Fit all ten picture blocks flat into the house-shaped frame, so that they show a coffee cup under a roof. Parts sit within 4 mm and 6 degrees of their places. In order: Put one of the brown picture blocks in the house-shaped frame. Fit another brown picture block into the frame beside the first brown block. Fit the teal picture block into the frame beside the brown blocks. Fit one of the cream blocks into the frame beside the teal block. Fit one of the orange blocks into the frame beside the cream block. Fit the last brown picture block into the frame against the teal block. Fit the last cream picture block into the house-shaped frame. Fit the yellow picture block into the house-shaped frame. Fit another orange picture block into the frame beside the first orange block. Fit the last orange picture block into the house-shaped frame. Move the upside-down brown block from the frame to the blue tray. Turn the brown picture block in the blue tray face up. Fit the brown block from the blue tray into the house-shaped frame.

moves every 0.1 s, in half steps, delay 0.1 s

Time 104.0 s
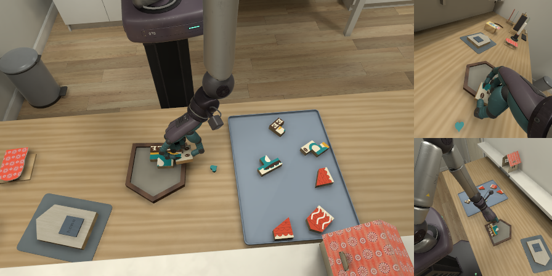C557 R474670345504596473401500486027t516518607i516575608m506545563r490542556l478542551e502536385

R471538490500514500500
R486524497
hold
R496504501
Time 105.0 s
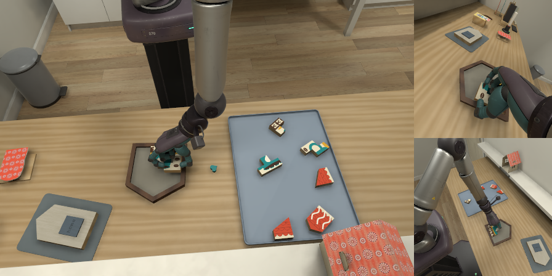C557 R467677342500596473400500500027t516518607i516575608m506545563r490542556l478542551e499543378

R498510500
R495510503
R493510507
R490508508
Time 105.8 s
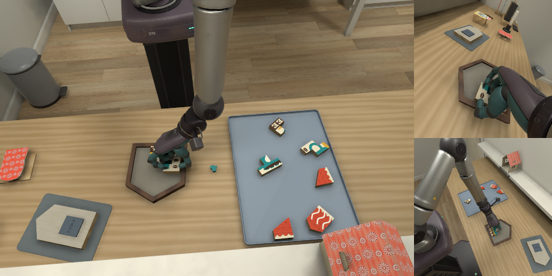C557 R466680343500596473400500499027t516518607i516575608m506545563r490542556l478542551e500545377

R502512500
hold
hold
hold
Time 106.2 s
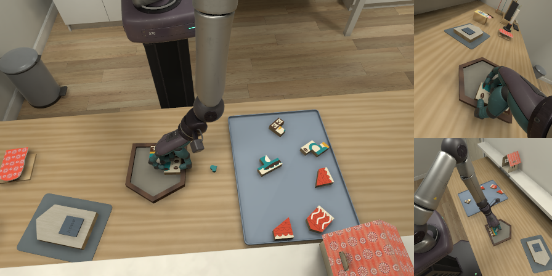C557 R466682343500596473400500499027t516518607i516575608m506545563r490543556l478542550e501547377

hold
Rt500504499i501496499
R500498502t500499500i500499500
R500496502t499498501i500502500
R500492502t499496502i499504500
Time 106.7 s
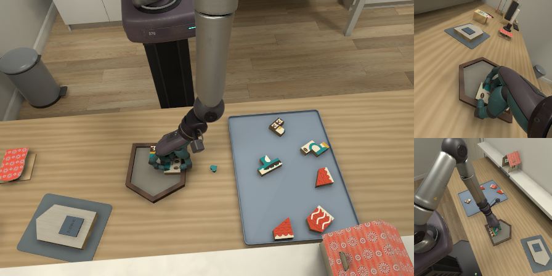C557 R466682343500596473400500499027t516518607i516575608m506545563r490543556l478542550e501547377

R500472500t500497501e497476514
R505452497498494500500m500499504r500499504l500499503e499458526
R523436488489476502500m500498507e527454550
R541436477481456504500m500498507r500498506l501498506
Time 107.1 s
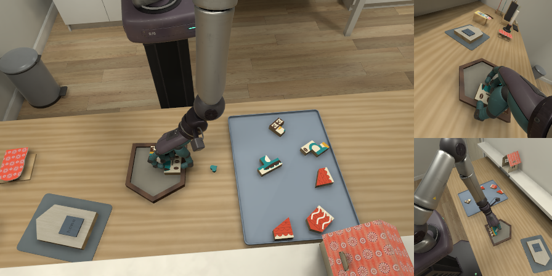C557 R467679342500596473400500499032t515515608i516579608m506544564r490542556l478541551e501545378

R548450475473444505500m500500506r500499504l501499503
R545466476469442504500m500501505r500500504e611526589
R536480480469444502500r500500502l500500502e584534559
R534488482467442500500r500500502e526526505
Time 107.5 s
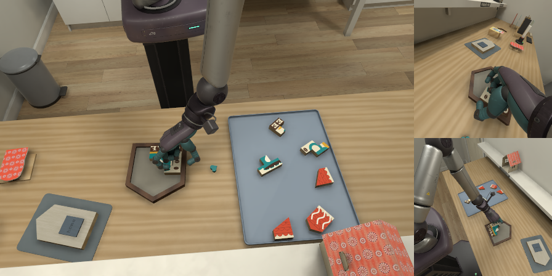C557 R473671338506593463403496474032t516514608i516579608m506543572r490541563l479540556e512542390

R539490477466432496500r500500502e470520454
R548494471463422491500l500500502
R562494463466408487500
R573494461473400491500r500499501l501500501
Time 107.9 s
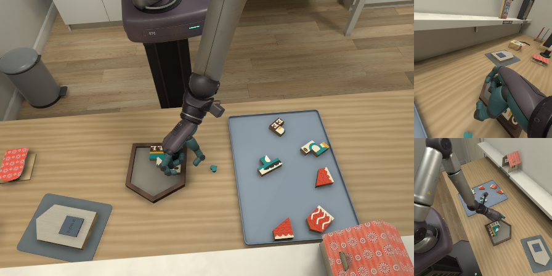C557 R479669334519585452417488446032t516514608i516579608m506544574r490541565l478539558e513546388

R578494456484392497500
R578496452493390505500e460522456
R579496448500388512500e458510463
R578496446505388517500e461502472
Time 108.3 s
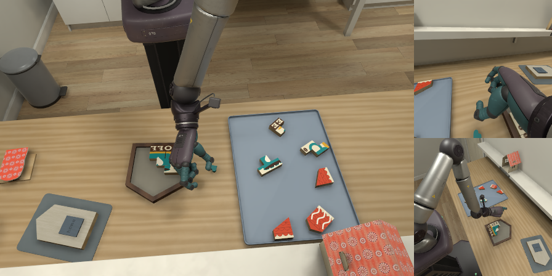C557 R491668327546580461456482412032t516514608i516579608m506544574r490540566l479539559e507551379

R578494444509386518500e459498472
R576494441511388518500e461506472
R577494439513388519500e467522469
R577496439513388519500e477542469
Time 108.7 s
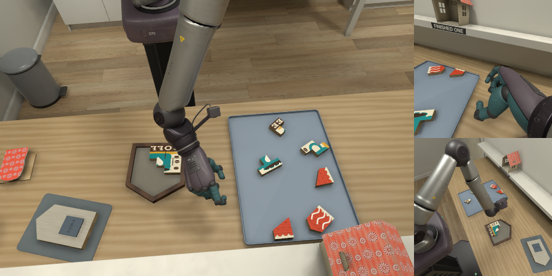C557 R505668320553585495514485402032t516514608i516579608m506544574r490540566l479539559e501552374

R579496440510390522500e495560473
R578498444503392529500e512574480
R578500452487396536500
R579502460472400537500
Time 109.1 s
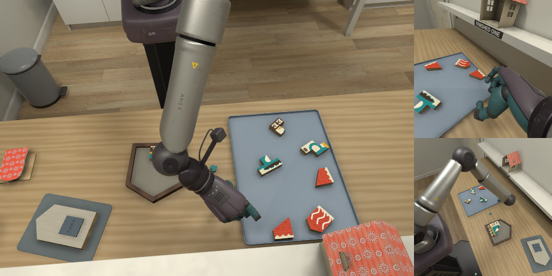C557 R517668312537589527567494426032t516514608i516579608m506544574r490540566l479539559e499559370

R576502466457404534500
R575506468446406526500
R576516466446410514500
R576528464453418503500
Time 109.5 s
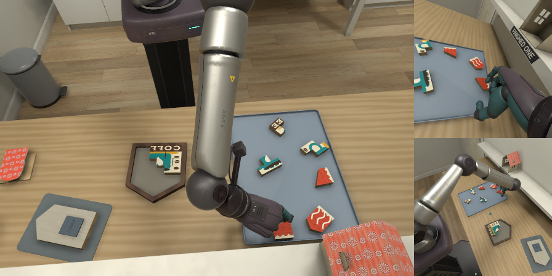C557 R528669305506598521595501470032t516514608i516579608m506544574r490540566l479539559e505568371

R561542469468438498500
R543550478480460496500
R522540490
hold
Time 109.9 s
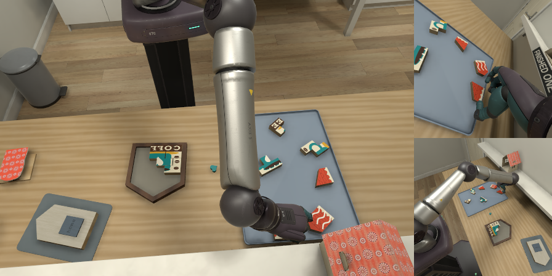C557 R538674299499600502600501507032t516514608i516579608m506544574r490540566l479539559e505580370

hold
hold
R498500502
hold
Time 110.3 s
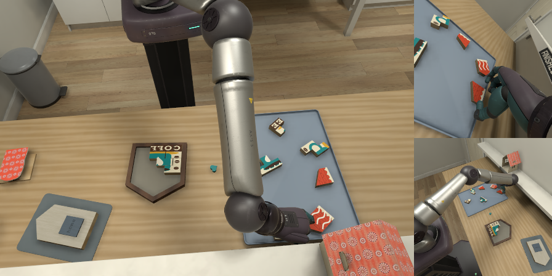C557 R540678299500600500599500511032t516514608i516579608m506544574r490540566l479539559e504583369

R498502502
R498514502500502500500
R498530502
R498536502
R498532500
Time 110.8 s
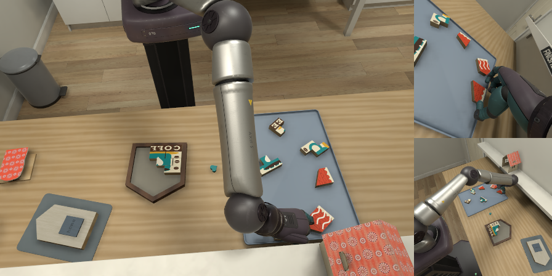C557 R540679299500600500599500510032t516514608i516579608m506544574r490540566l479539559e504585369

hold
R498508502
hold
hold
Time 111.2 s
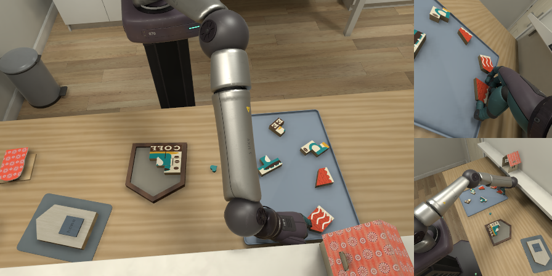C557 R540684298500600500600500510032t516514608i516579608m506544574r490540566l479539559e503588368

hold
R498498502498500500500t501504498i501495499
Rt501505498i501495500
Ri501495500
Ri499500500
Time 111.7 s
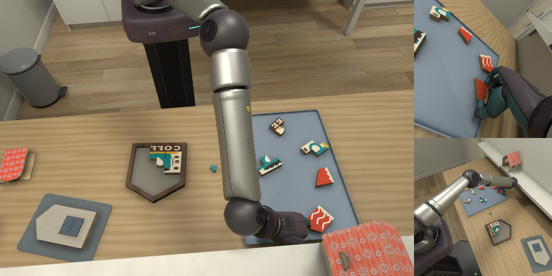C557 R540684298500600499600500510027t516518607i517575608m506544574r490540566l479539559e503588368

Rt500503499i500497499r500500499
R498494502t500504499i501496498m500500497r500500497l500500498
R497472504t500504499
R493448505502506500500t500505499i501494498m500500497r500500497l500500497
R475426512502524500500m500500497r500500497
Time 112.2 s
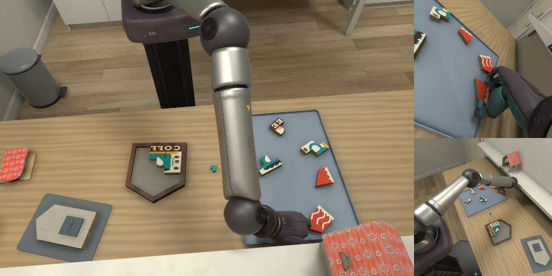C557 R540682298500600499600500510026t517518607i517575607m506544571r490540564l479540557e504587368

R453422524502548500500t500506498i501493498m500500497r500500497l501501498
R432434534502576498500t500507498i501492498m500500497r500500497l501501498
R421450542502596498500
R414468547504608499500m500500497r500501497l500500498
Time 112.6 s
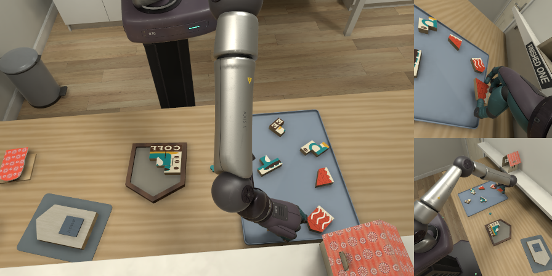C557 R533671301501600500599499484026t517519607i517575608m506544568r490540560l479540554e508571373

R409480548504614501500
R407488547504616501500m500500497l500500498
R407492547504618501500e529436561
R407494547502618498500m500501498r500501499l500501499e535454562
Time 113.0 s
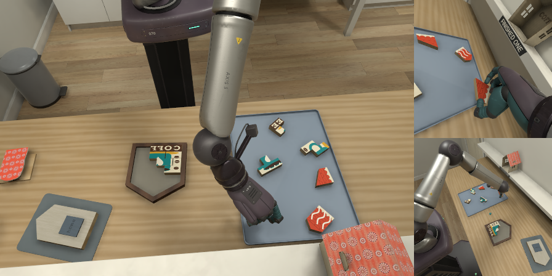C557 R520668308502600501572499431026t517519607i517575608m506544564r490541558l479541552e512554381

R407498547502618498500e541468563
R407498547500618498500
R407500547500618500500r499501499l500501499
R410500546500618498500
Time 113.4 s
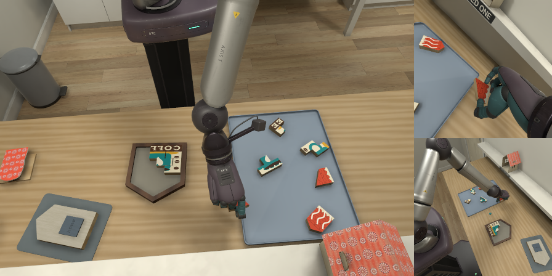C557 R507668314504600500518500402027t517519607i517575608m506545563r490541557l478541552e517548391

R410500546500618498500
R410500544500618498500
R412502544500618500500
R412502544500618500500e500500500
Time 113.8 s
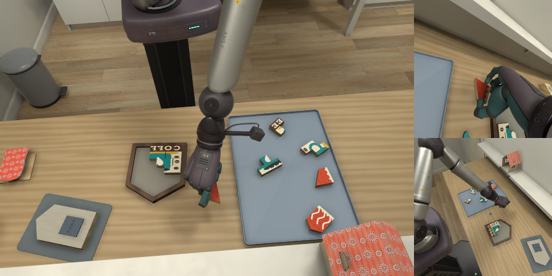C557 R493668321505600498457500410027t517519607i517575608m506545563r490542556l478542551e522546397

R414504545498618500500e494504489
R412506544498618500500e486510475
R412510542498616500500e482516464
R412520542498606500500e480526455
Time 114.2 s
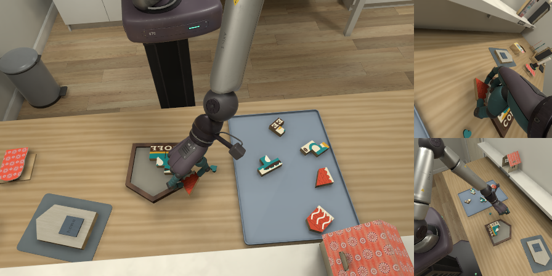C557 R480668328503600495412500452027t517519607i517575608m506545563r490542556l478542551e521546397

R412530542498590500500
R430542534500562500500
R455546524500536500500
R477536512
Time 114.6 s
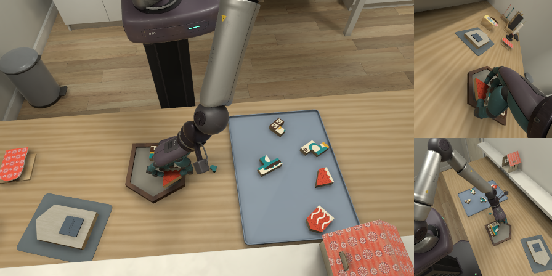C557 R467673334500600493400500496027t517519607i517575608m506545563r490542556l478542551e518550390

hold
hold
hold
hold
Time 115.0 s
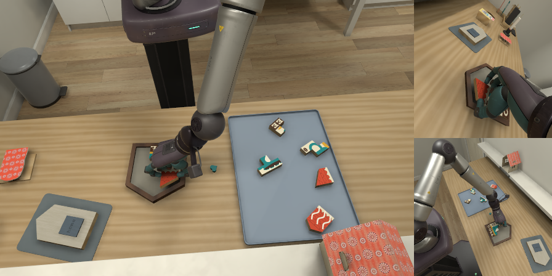C557 R466677335500600493400500501027t517519607i517575608m506545563r490542556l478542551e518554387

hold
R498502500
R498506498500498500500
R498508498
R498510500
R497510504
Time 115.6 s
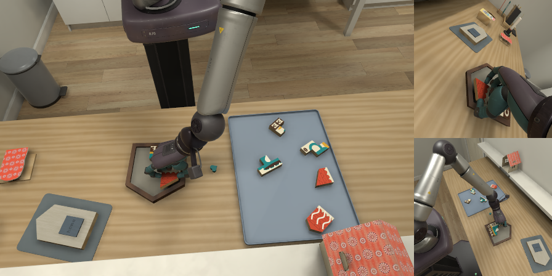C557 R466678334500600493400500500027t517519607i517575608m506545563r490542556l478542551e518555387

R499512506
R499512506
R499514506
R499514504
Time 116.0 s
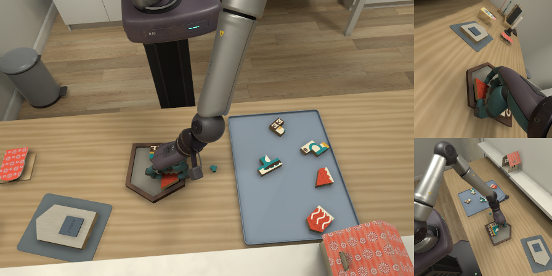C557 R466679335500600493400500500027t517519607i517575608m506545563r490542556l478542551e519557387

R502514502
R502510502
hold
hold
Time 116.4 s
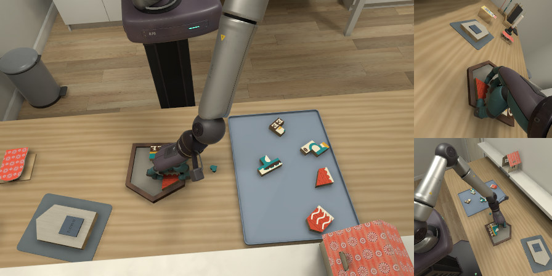C557 R466682335500600493400500500027t517519607i517575608m506545563r490542556l478542551e519558386

hold
Rt500506499i501492498r500501500
R498496500t500502499i501497499
Rt500499500i500501500r500499500
R500492502t499497501i500503500r500499500
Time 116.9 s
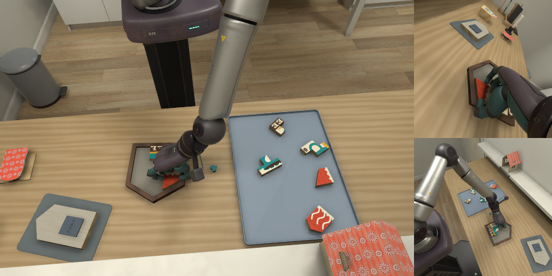C557 R466682335500600493400500500027t517519607i517575608m506545563r490543556l478542551e519559386

R500474502497502495500i499504501
R505452505496502489500m500499504r500500503l500498503
R527436507498486479500t500499500m500498507r500499503l500499503
R553432512501464472500t500499500m500498507r500499507l500499503
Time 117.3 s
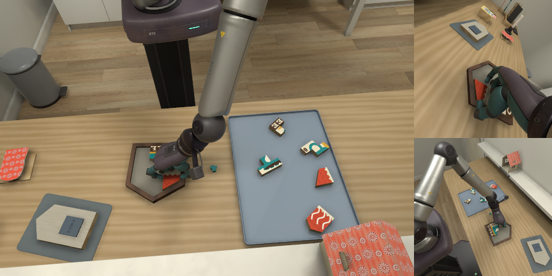C557 R467679335501600492400501500031t516516608i516579609m506544564r490542557l478542551e518556387

R577444515504436468500m500500506l501498504
R592458518506416467500m500501504
R601472517504402468500m500501503r500500502l501499504
R606482518501396472500r500500502l500500502
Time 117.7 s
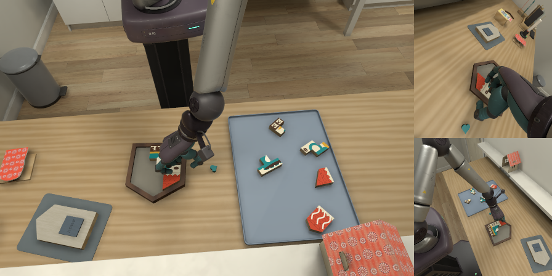C557 R477670337518598497405517475032t516515608i516579609m506543572r490540564l478539557e512540391

R610488519497392475500r500500502l500500502
R612492520492392476500
R612496519488392477500
R612496520484394477500e473494483
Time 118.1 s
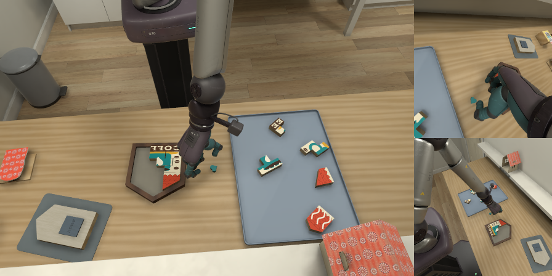C557 R495668340530595511435528429032t516515608i516579609m506543574r490540566l478539559e503531391

R614500522478394475500e491508484
R616502524474396475500e509522483
R617508527468398474500e524538482
R617512527465402471500e534552480
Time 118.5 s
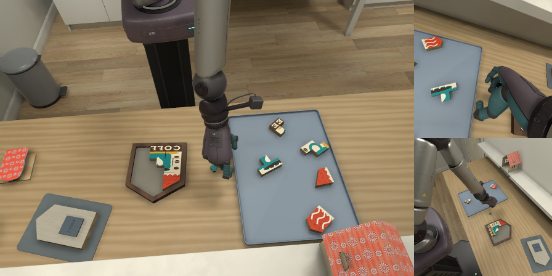C557 R512668343532593519487524404032t516515608i516579609m506543574r490540566l478539559e501531389

R612522523465414471500
R602532522470428474500
R574544516479452482500
R547550511490472490500
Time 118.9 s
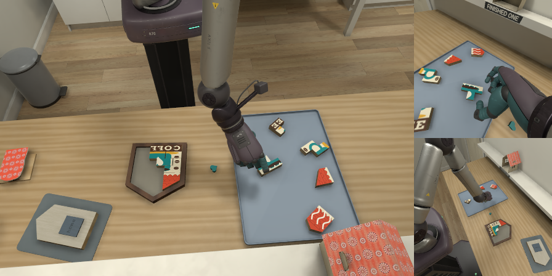C557 R530671346535591520537506407032t516515608i516579609m506543574r490540566l478539559e506539386

R521540506
hold
hold
hold
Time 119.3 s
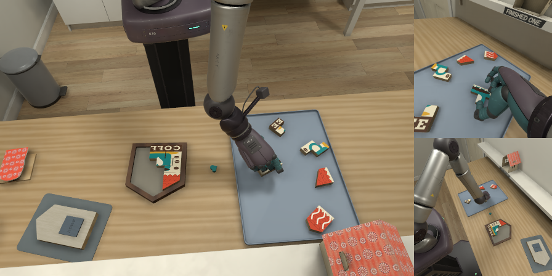C557 R536677348537591520548500412032t516515608i516579609m506543574r490540566l478539559e509547383

hold
hold
R498516500
R498530500
R498538500
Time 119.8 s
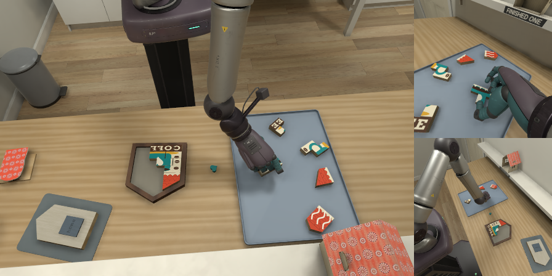C557 R536678348537591520548500412032t516515608i516579609m506543574r490540566l478539559e510548383

R498532502e510534490
R498520502e511524496
hold
hold
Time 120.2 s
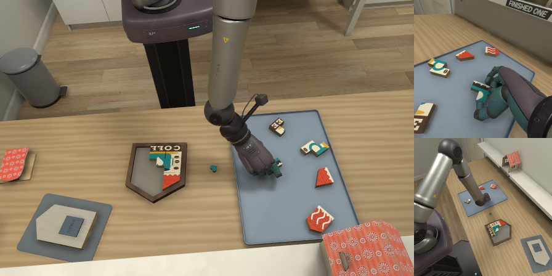C557 R536683348537591520548500412032t516515608i516579609m506543574r490540566l478539559e511553381

hold
hold
Rt500505499i500495499
hold
R498498502500500502500
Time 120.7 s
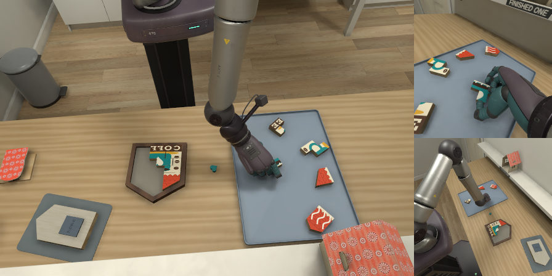C557 R536684347537591520548500412030t516516608i516578608m506543574r490540566l478539559e512554381

Ri500499499
Rt500502499i500497499r500500499
R498494502t501504499i501495499m500500497r500500497l501501498
R498474502500500498500
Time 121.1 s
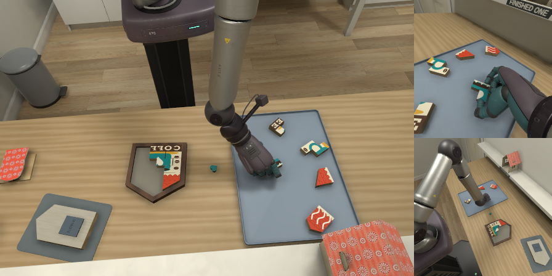C557 R536684347536591520548500412026t516519607i516576608m506543574r490540566l478539559e512553382

R492450500t501506499i501494499m500500497r500500497l501500497
R471430501501504496500t500507498i501493498m500500497r500500497l500500498
R441422501500508498500m500500497l500500498
R396432500500516498500t500508498i501492497m500500497r500500497l500501498e451438503
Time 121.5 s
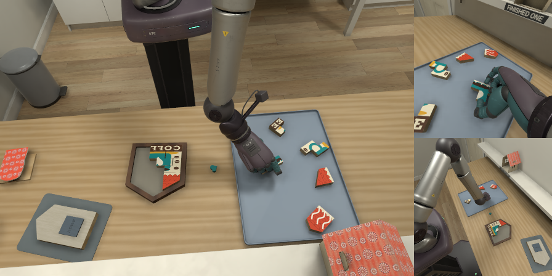C557 R536678347537591520547500412026t517518607i517575608m506544570r490540562l479539556e510548382

R360446500500524500500e445452491
R333466499500530500500m500500497r500501497l501501498e439474476
R321478498500532500500e432490462
R315488497500532498500m500500497r500501498l500501498e426504451
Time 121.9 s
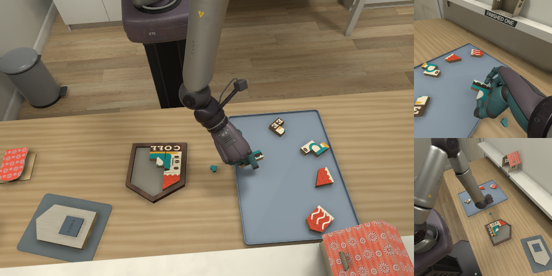C557 R518669347539591516538500407026t517518607i516575608m506544567r490541559l479541554e501540382

R315496499500532498500e421514446
R315500499500534498500e415520445
R315502499500534500500m500501499r500501499l500500499e409526446
R319506500500534500500e404530447
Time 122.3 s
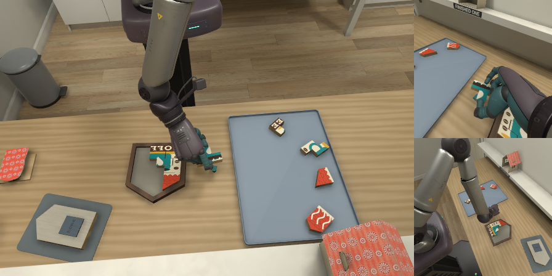C557 R490668346542590509521500402026t517518607i516575608m506544564r490542557l478542552e490541374

R325514501500530500500e402538449
R345524501500526500500e409548452
R372534500500518500500
R411542499
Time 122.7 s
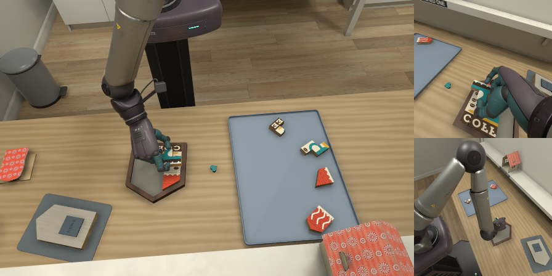C557 R463670345543590502505500400027t517518607i516575608m506545563r490542556l478541551e475546366

R447544500500506500500
R475534501
R491520502
hold
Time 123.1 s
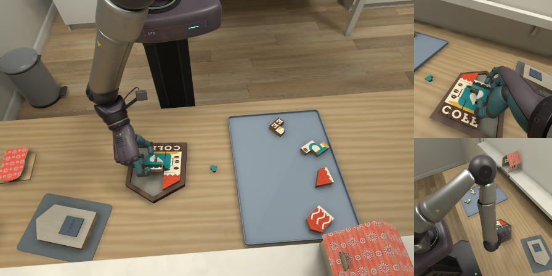C557 R452676345543590500500500400027t517518607i516575608m506545563r490542556l478541551e467554361

hold
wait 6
R502500502
R502502502500498500500
R502506502
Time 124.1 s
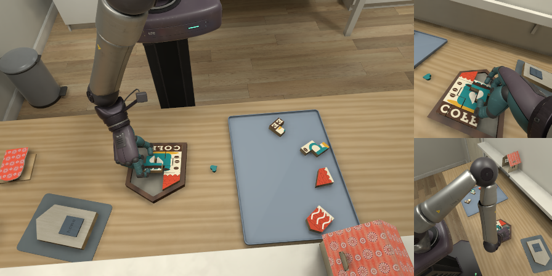C557 R452677345543590499499500400027t517518607i516575608m506545563r490542556l478541551e467556361

R500508502
R500510502
R501512504
R503512505
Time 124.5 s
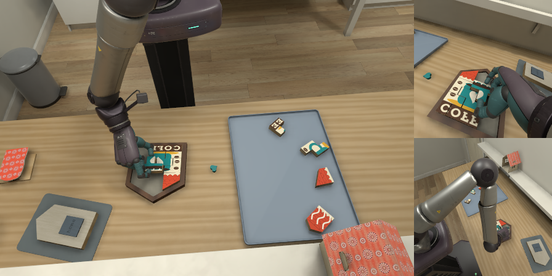C557 R452678345543590500500500400027t517518607i516575608m506545563r490542556l478541551e466557360

R503514505
R501512504
R501510504
hold
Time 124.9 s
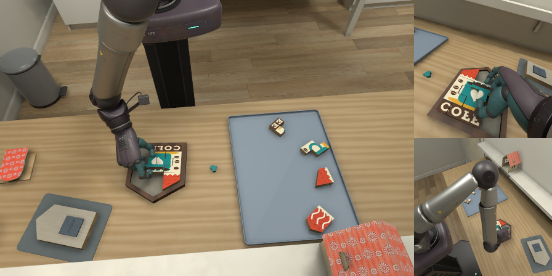C557 R452680346543590500500500400027t517518607i516575608m506545563r490542556l478541551e466559360

hold
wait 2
Rt500504499i501496499
R500498502t500499500i500499500
R500496502t499498501i500502500
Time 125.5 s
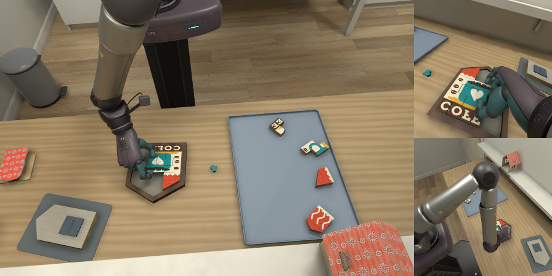C557 R452681346543590500500500400027t517518607i516575608m506545563r490542556l478541551e466559360

R500492502t499496502i499504500
R502472502t499497501i499504501m500499503r500499502l500499501
R512450502m500500506r500499504l500499504e519454520
R544436506499504496500m500500506l500499503e537434530
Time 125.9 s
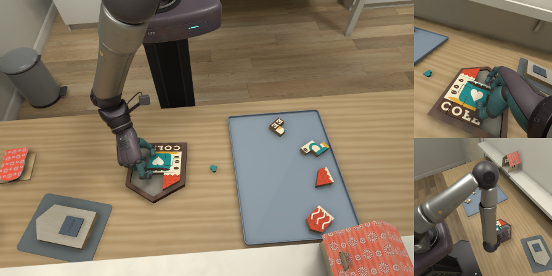C557 R453680346543590500500500400032t516515608i516578608m506544564r490542557l478541551e466558360

R583434512500512492500m500500506r500499506l501499505e560426540
R625446518499524482500m500499505l501499504e567438541
R655462522497534471500r500499504l501499504e572458536
R672478525496540467500m500500502l500500502e579480532
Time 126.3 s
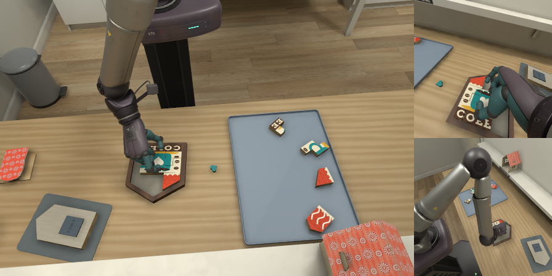C557 R462671347546589497495499400032t515515608i516579609m506544572r490540564l479539557e473548365

R680490526494544468500r500500502e594496532
R682496527496546479500l500500501e615494549
R684498529496546487500e632488568
R684498529499548496500
